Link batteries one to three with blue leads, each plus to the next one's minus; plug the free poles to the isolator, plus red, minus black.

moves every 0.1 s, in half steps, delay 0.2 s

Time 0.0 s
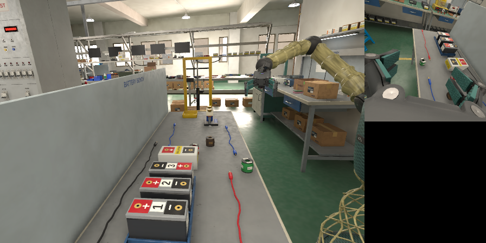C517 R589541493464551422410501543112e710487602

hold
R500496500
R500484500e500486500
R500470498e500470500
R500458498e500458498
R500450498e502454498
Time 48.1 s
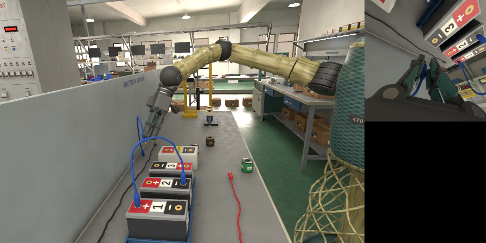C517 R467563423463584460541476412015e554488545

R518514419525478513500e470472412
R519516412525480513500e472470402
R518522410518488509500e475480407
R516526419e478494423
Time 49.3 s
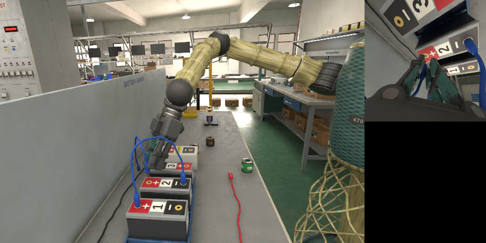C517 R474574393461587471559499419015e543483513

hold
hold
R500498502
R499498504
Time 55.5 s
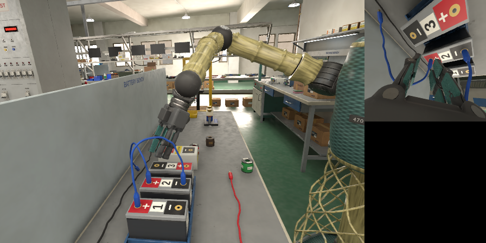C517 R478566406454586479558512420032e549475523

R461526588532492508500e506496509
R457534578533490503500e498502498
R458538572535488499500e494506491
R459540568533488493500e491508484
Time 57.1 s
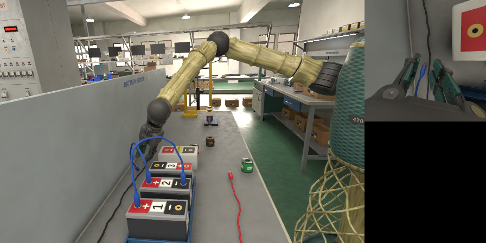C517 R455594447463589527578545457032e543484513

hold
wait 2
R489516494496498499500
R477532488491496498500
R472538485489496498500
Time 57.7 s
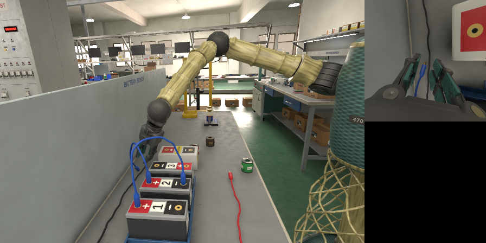C517 R454595447463589525578545456032e542485513

R474530485492496500500e489532496
R481520488e490524492
R489514488e494514489
R494504491e496506493
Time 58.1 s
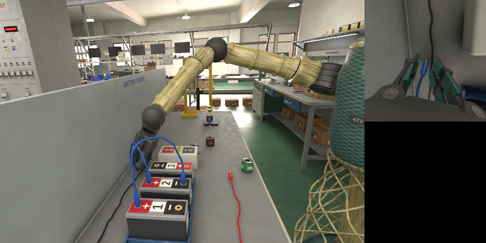C517 R449602444464591520580541456032e540491511

hold
hold
R500500500500500500468
hold
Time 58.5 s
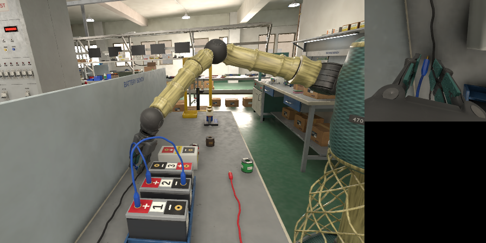C517 R448603443464591519580541456032e540492510

hold
hold
hold
hold
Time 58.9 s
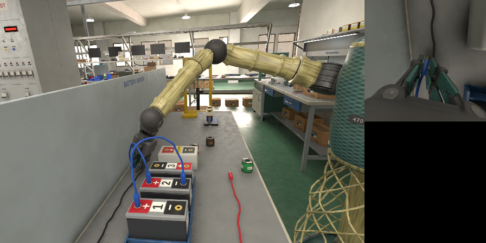C517 R447603443464591519580541456015e539492510

R504466497495498505500
R507434493487498509500
R518418486478498511500e529462561
R526426478470498512500e532474575
R531438473466500513500e532482577
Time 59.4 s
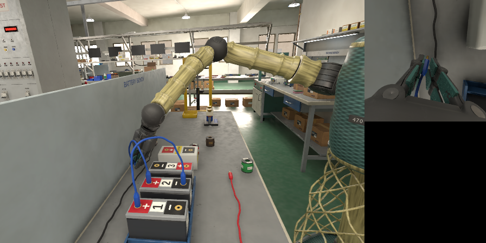C517 R448594442460590513578542454015e543486518

R536446468464502512500e529490572
R543452463465502507500e528496566
R549456459464500503500
R552458453463500499500
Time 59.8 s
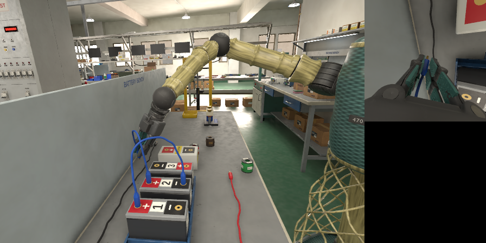C517 R456581436451587491575536444015e549483533

R553462450464500493500
R554468446467498488500e511516534
R553474448473498487500e505520525
R539492461482498489500e500514512
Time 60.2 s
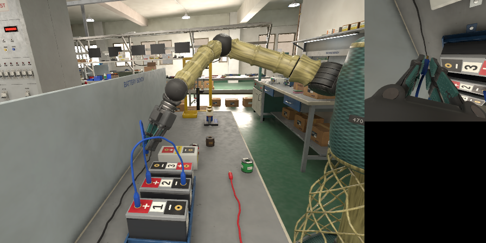C517 R467572426453583469575519437015e553485542

R522510479491498494500e496512503
R510516490495498497500
R503510495
R502502498
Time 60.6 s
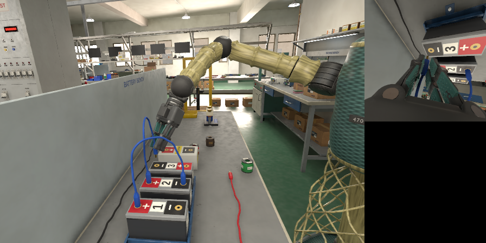C517 R474572419459581459577507436015e553487544

hold
hold
hold
hold
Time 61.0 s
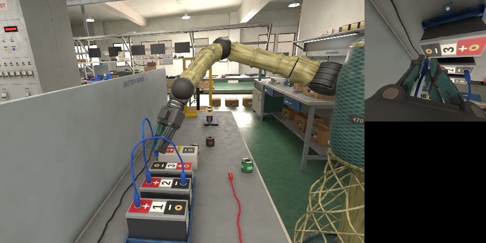C517 R474572419459581458577506436015e553487543

hold
R500512498
R497524496
R497526496
R500518498
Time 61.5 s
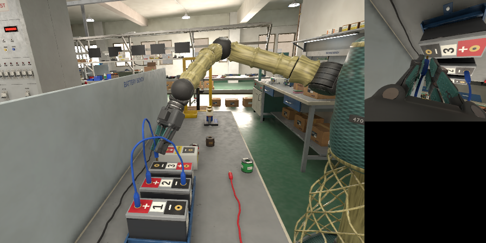C517 R474575418459581458577506436015e552488543

R502514500
R502514500
R502518498
R500524500502500498500
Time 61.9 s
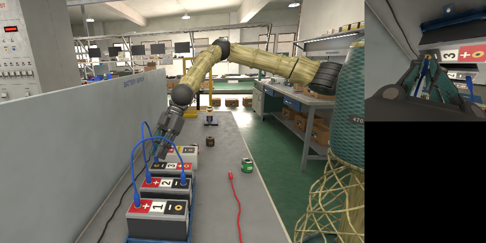C517 R474579418459581458577506436015e552489542

R500532500
R500532500e493516495
R500532500
R500532500504500497500
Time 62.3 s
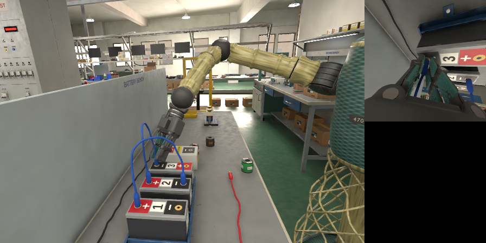C517 R474581418459580457577506436015e551491542

hold
R500522500
hold
hold
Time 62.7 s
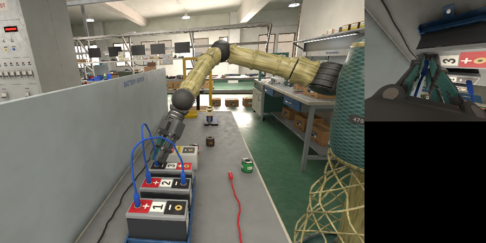C517 R474582418458580457577506436015e551492542

R500508500
R500496500
R500494500
hold
hold
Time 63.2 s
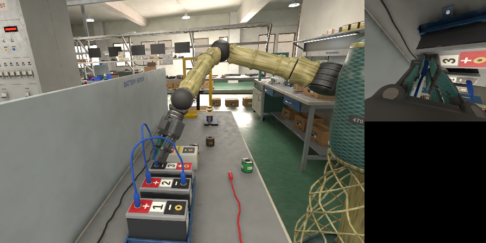C517 R474582418460582458577505436015e551491541

R500494500500500502517
hold
hold
hold
R507486507502500500500
